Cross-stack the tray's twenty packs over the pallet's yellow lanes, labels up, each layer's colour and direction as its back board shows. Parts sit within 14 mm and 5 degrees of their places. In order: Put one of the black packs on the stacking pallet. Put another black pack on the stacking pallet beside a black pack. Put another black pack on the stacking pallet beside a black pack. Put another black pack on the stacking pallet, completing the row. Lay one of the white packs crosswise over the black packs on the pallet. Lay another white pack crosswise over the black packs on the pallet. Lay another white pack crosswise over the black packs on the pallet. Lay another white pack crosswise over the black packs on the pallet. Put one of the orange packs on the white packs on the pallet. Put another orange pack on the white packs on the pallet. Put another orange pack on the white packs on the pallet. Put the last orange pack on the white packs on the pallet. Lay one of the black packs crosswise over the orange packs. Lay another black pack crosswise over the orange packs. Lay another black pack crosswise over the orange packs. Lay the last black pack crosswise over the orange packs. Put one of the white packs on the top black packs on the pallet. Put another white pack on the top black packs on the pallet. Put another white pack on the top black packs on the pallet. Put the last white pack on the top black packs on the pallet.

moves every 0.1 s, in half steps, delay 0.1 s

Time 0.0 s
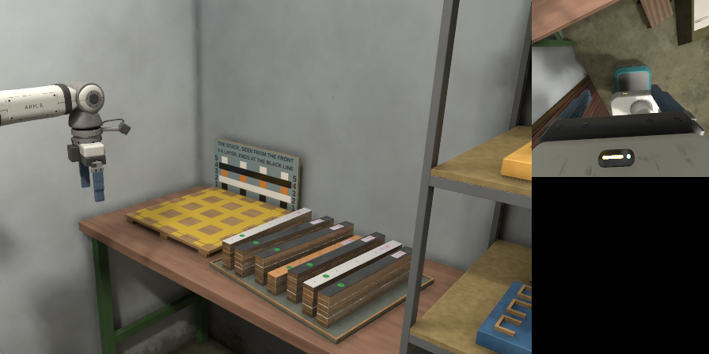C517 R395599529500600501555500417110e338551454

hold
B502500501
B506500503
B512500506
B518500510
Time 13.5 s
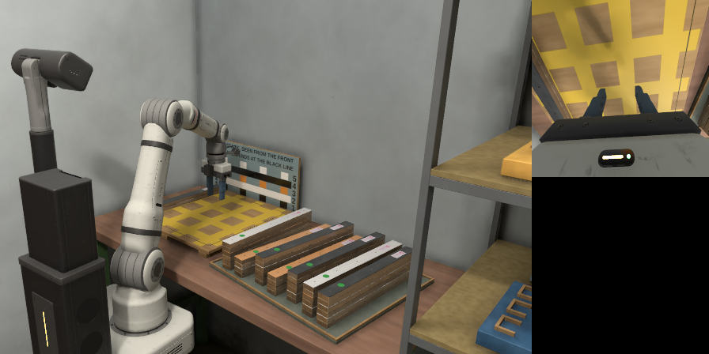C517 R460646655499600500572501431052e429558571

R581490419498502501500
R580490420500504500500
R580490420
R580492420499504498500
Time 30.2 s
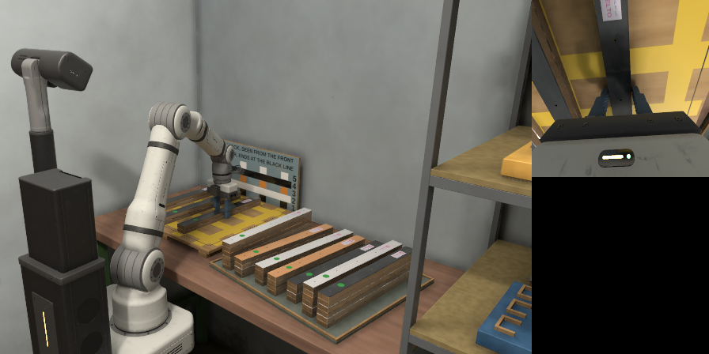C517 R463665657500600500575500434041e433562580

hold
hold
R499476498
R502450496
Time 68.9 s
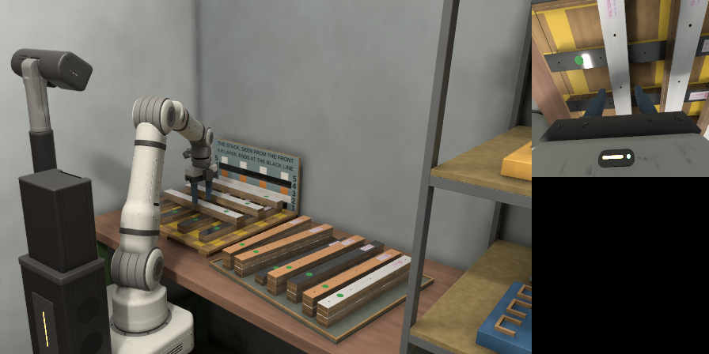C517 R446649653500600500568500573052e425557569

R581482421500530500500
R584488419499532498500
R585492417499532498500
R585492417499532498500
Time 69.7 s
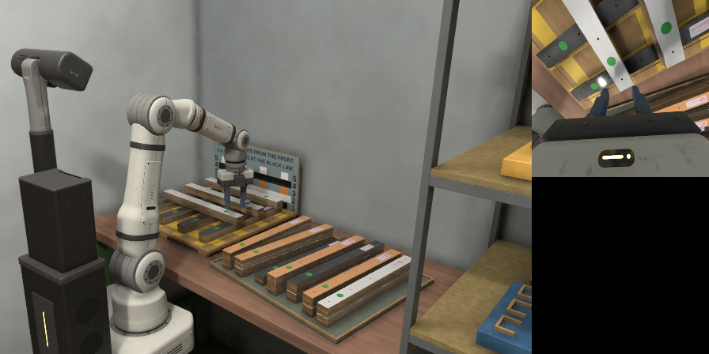C517 R477644624499600501591500541041e427553551

R587500417499532498500
R587500417499532498500
R587502417500532500500
R587502417500532500500
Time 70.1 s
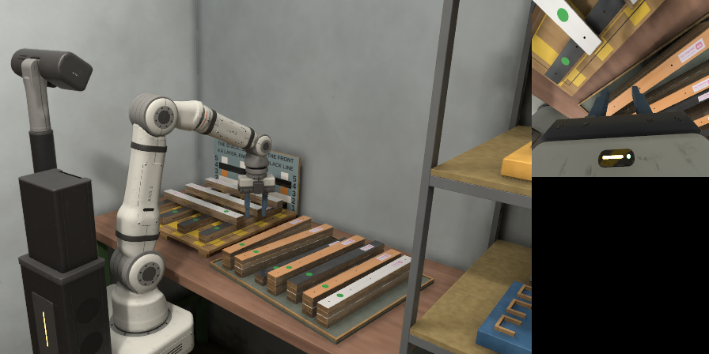C517 R496644605500600500599500516041e430553548

R587502417497534499500
R588504419497534499500
R587504417499532498500
R587506417499532498500
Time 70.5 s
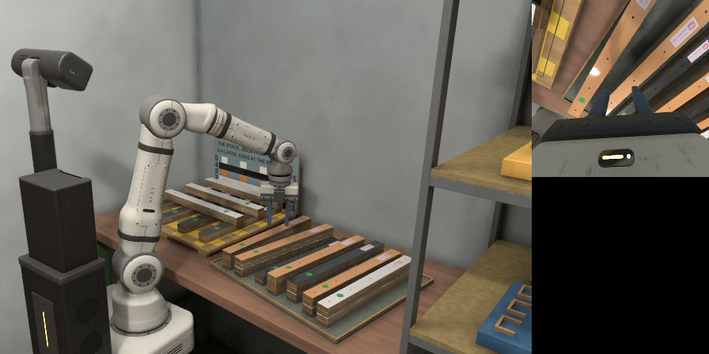C517 R513644588499600500600501493041e436553547

R587504417499532498500
R588506419499532498500
R588508419499532498500
R586508418497532499500
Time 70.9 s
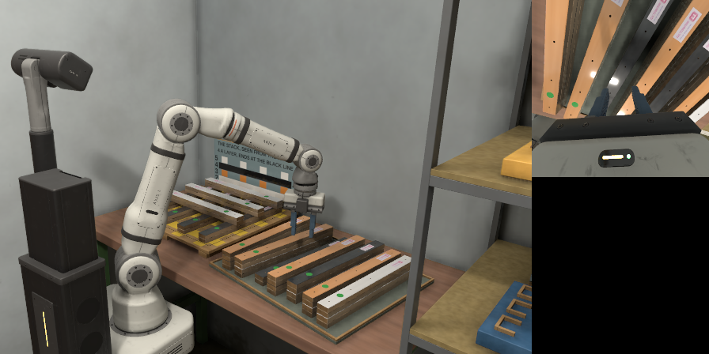C517 R531645571500600501596500471041e446556545

R586508418498532501500
R587510417500534500500
R587512417499534498500
R586514418499532498500
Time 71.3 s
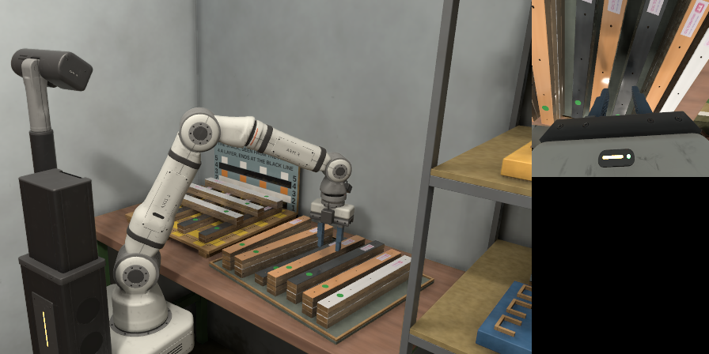C517 R546646556499600500588501452041e460561542

R583516422499530498500
R578520425500530500500
R563524439499524498500
R543526456499516498500
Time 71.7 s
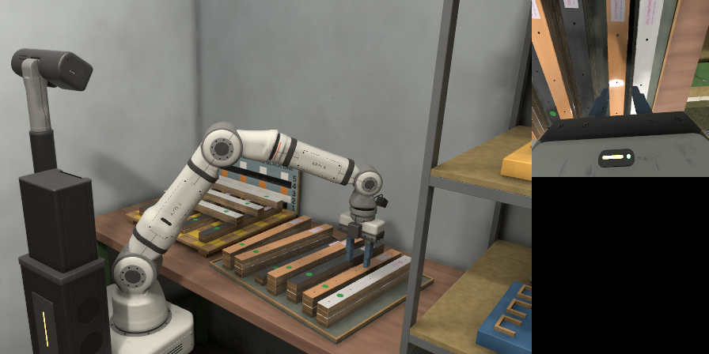C517 R565650538499600500573501432041e475569537

R522516479499508498500
R507506493
hold
hold
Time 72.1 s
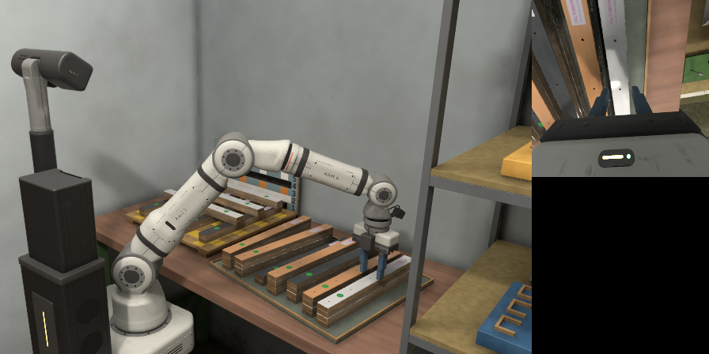C517 R571654532500600500568500426041e480574535

hold
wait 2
R499500503
hold
hold
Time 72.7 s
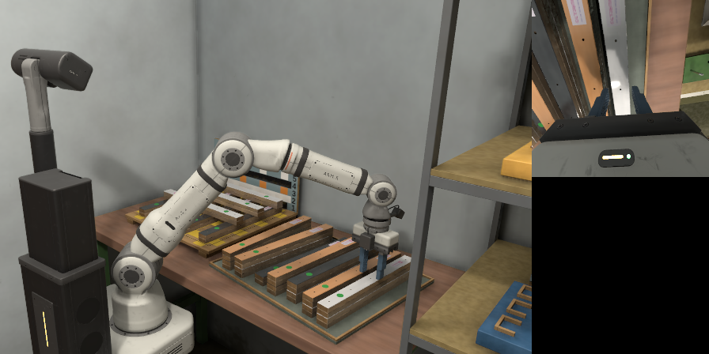C517 R571654532500600500568500426041e480574535

hold
R502512499
R502526499
R502536499
R500532500
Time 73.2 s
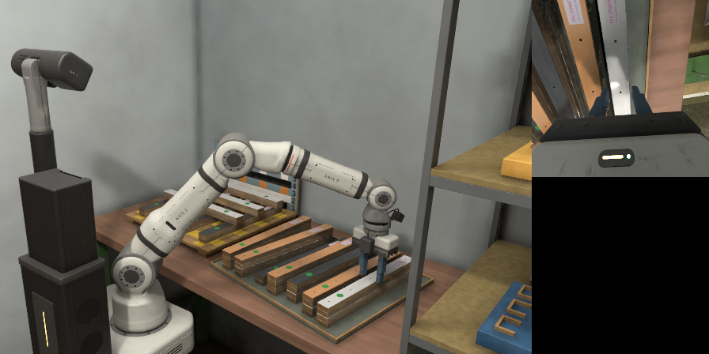C517 R571657532500600500568500426041e481574535

R500526500
R500520500
hold
hold
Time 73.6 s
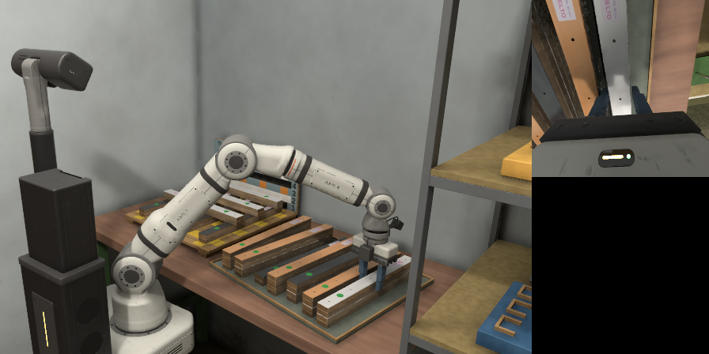C517 R571662532500600500568500426041e482575535

R500500500
R500500500500500500460
R500502500
hold
hold
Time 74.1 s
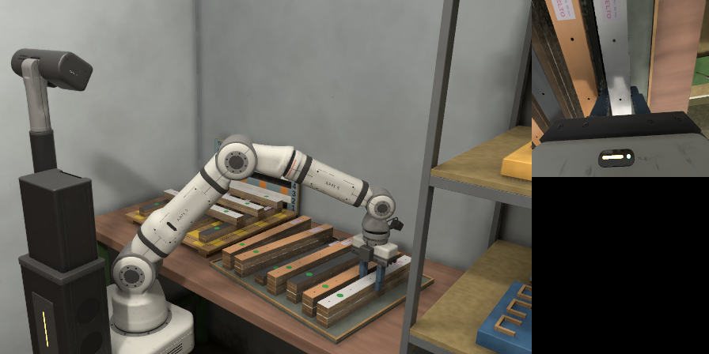C517 R571662532500600500568500426035e482575535

hold
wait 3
R500478500
R500454500
R498434501
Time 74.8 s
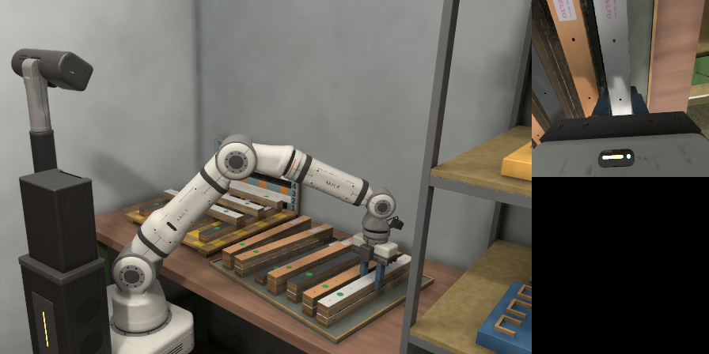C517 R571660532500600500568500426034e482575535

R493436504500498500500
R474448519500492500500
R450460533500484500500
R426470551500476500500
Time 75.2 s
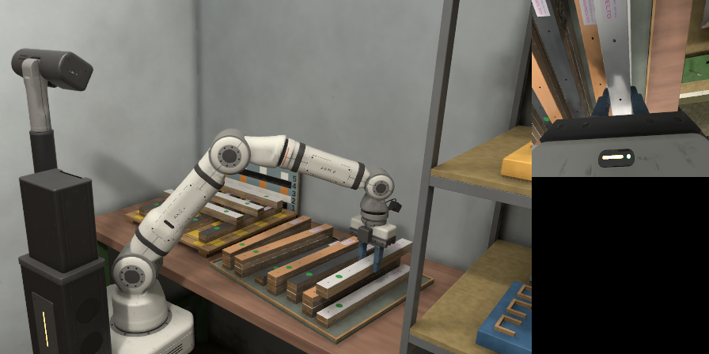C517 R568649534500600500570500429034e478572536

R413476561500472500500
R406482565500468500500
R405486567501468502500
R403488568501468502500
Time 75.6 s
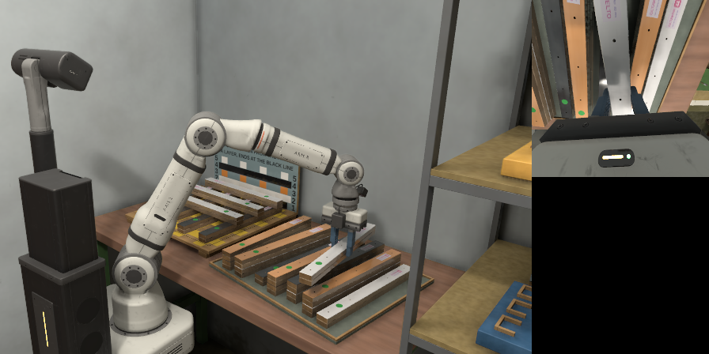C517 R550645547501600500583499445034e463562540

R403490568501468502500
R403490568500468500500
R405494567500468500500
R404494569501468502500
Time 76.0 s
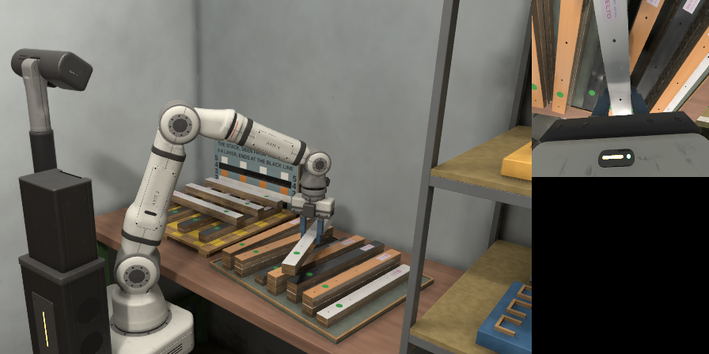C517 R533643559500600500593500462034e446556542

R403494568501468502500
R405496567501470502500
R405498567500468500500
R404498569501468502500
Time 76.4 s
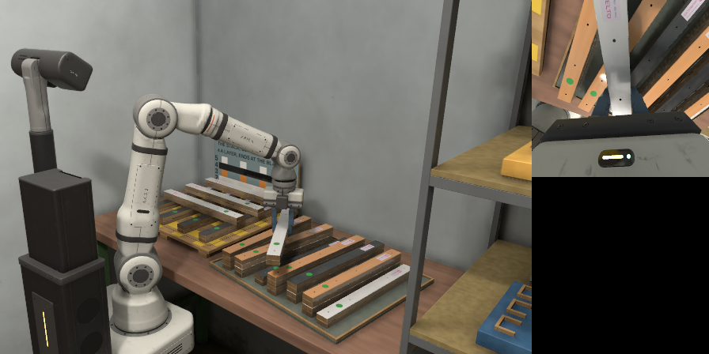C517 R514642573500600500599500484034e431552542

R404498569501468502500
R404498569501468502500
R406500568500468500500
R404500569501468502500
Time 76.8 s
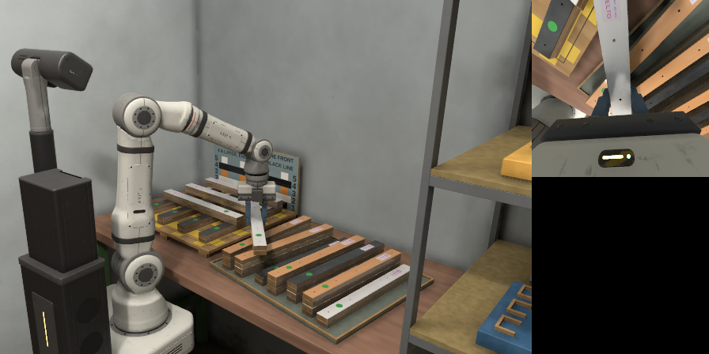C517 R492643589500600500600500510034e421551539

R404502569501470502500
R404504569501470502500
R404504569501468502500
R404504569501468502500
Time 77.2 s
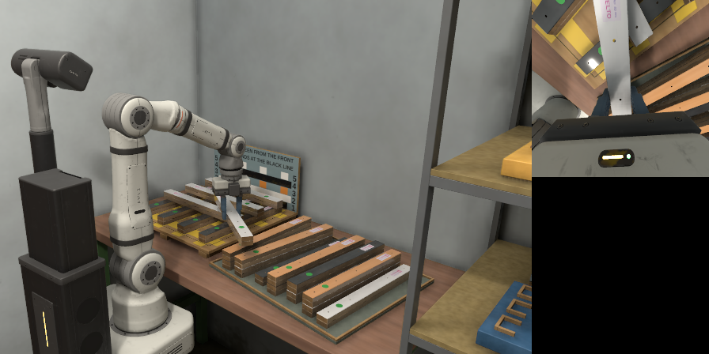C517 R472644603500600500595500531034e417551536

R404506569501468502500
R405508571501468502500
R405510571501468502500
R405512571500468500500
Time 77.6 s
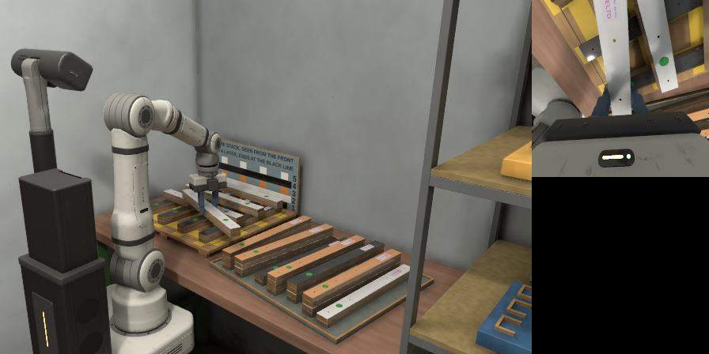C517 R453645616500600500585500552034e417551537

R406516568500470500500
R410520568501470502500
R417526564501472502500
R436530549501478502500
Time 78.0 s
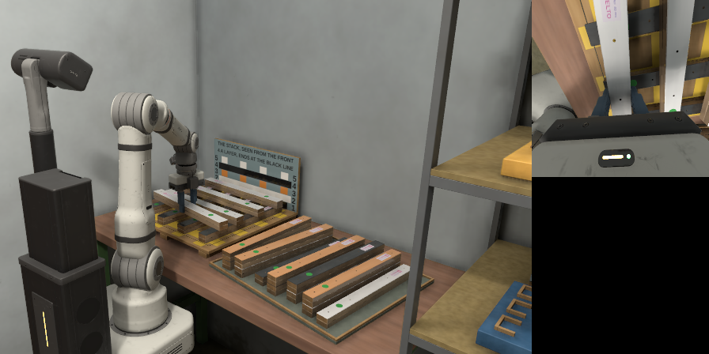C517 R434649630500600500572500570034e418551545

R456530532501486502500
R480518517
hold
R501500502
